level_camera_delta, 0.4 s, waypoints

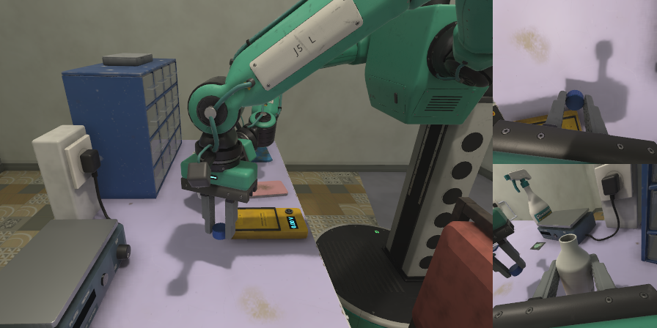R -92 276 561, -66 27 -70, -68 19 71, 45. L -37 297 396, 0 100 0, -94 0 35, 27. Camera 375, 1 41 91, 100 -3 0

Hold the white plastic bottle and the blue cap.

R511499543489508466490 L525451540500433500490
